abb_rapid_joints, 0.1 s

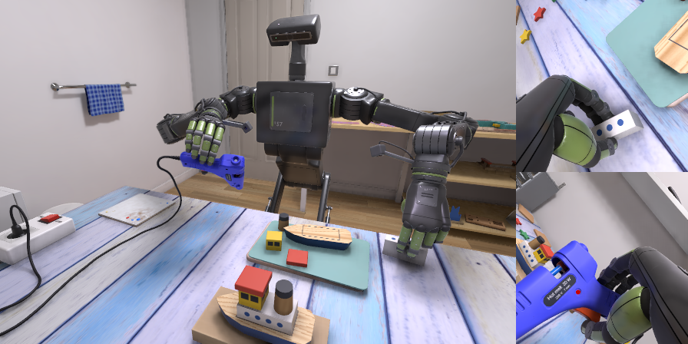R joints 67 37 -62 110 20 -52 36, 604 -63 197, 68 10 -73, 59 53 62, 44, tips 16 13 124, 21 71 125, 4 73 126, -13 76 121, -28 69 110. L joints 67 64 -64 93 71 -71 21, 522 361 38, -19 2 -98, -97 11 19, 18, tips 15 -27 124, 24 -60 126, 7 -62 125, -10 -40 64, -21 -39 57. Torso joints 285. Base. Camera 1061 222 370, -88 -32 -34, -34 94 0
T_ROB_R: MoveAbsJ [67.2,37.4,-61.7,110.5,20.1,-52.2,36.5], vmax, fine, tool0;
T_ROB_R: g_MoveTo 44.5;
T_ROB_R: Set_thumb [15.7,12.8,124.4];
T_ROB_R: Set_index [20.6,71.2,125.5];
T_ROB_R: Set_middle [4.5,73.4,125.6];
T_ROB_R: Set_ring [-13.0,76.2,121.2];
T_ROB_R: Set_little [-27.7,68.8,109.6];
T_ROB_L: MoveAbsJ [66.6,63.8,-64.2,93.0,71.1,-70.7,21.3], vmax, fine, tool0;
T_ROB_L: g_MoveTo 18.2;
T_ROB_L: Set_thumb [14.7,-27.5,124.3];
T_ROB_L: Set_index [24.4,-59.8,125.9];
T_ROB_L: Set_middle [6.6,-61.6,125.2];
T_ROB_L: Set_ring [-9.8,-40.2,63.5];
T_ROB_L: Set_little [-21.0,-39.1,57.1];
Set_torso [285.1];
Set_base [0.0,0.0,0.0];

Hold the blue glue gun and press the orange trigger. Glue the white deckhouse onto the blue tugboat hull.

T_ROB_R: MoveAbsJ [67.2,37.4,-61.7,110.5,20.2,-52.3,36.5], vmax, fine, tool0;
T_ROB_R: g_MoveTo 29.9;
T_ROB_R: Set_thumb [15.3,28.9,122.4];
T_ROB_R: Set_index [21.0,64.7,123.8];
T_ROB_R: Set_middle [3.9,67.7,124.1];
T_ROB_R: Set_ring [-12.0,74.2,121.2];
T_ROB_R: Set_little [-26.7,67.8,108.6];
T_ROB_L: MoveAbsJ [64.5,66.9,-63.5,97.4,68.1,-65.6,24.8], vmax, fine, tool0;
T_ROB_L: g_MoveTo 3.6;
T_ROB_L: Set_thumb [15.9,-40.1,121.2];
T_ROB_L: Set_index [23.1,-53.3,123.9];
T_ROB_L: Set_middle [6.3,-57.3,123.4];
T_ROB_L: Set_ring [-9.8,-40.2,60.5];
T_ROB_L: Set_little [-20.3,-39.6,55.5];
Set_base [0.0,0.2,0.0];
